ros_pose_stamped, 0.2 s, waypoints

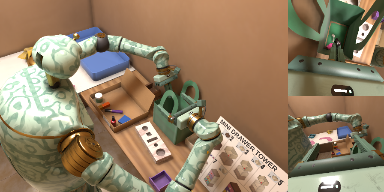R 462 -136 382, -11 99 -7, 99 11 0, 110. L 601 66 182, 6 -48 -88, -99 -14 1, 2. Base. Camera -27 -768 1180, 36 62 -70, 88 -48 2
right_pose: {position: {x: 0.4616, y: -0.1364, z: 0.3818}, orientation: {x: -0.488, y: -0.544, z: -0.457, w: 0.507}}
right_gripper: {position: 0.1100}
left_pose: {position: {x: 0.6007, y: 0.0659, z: 0.1825}, orientation: {x: 0.732, y: -0.634, z: 0.186, w: 0.166}}
left_gripper: {position: 0.0018}
base: {forward: 0.0000, left: 0.0000, turn_left: 0.000}

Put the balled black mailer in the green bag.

right_pose: {position: {x: 0.4611, y: -0.1358, z: 0.3821}, orientation: {x: -0.488, y: -0.544, z: -0.458, w: 0.506}}
left_pose: {position: {x: 0.6072, y: 0.0577, z: 0.1243}, orientation: {x: 0.729, y: -0.637, z: 0.191, w: 0.162}}
left_gripper: {position: 0.0000}
base: {forward: 0.0003, left: 0.0000, turn_left: 0.000}
